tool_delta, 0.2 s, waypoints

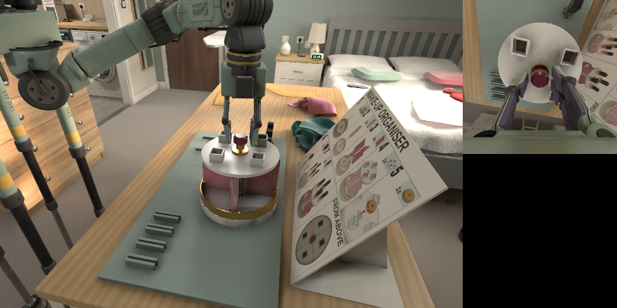R 24 260 504, 0 100 0, 100 0 2, 41. Base. Camera 458, 1 52 85, 100 -1 0

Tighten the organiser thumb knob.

R500500499500500495500 B500499500
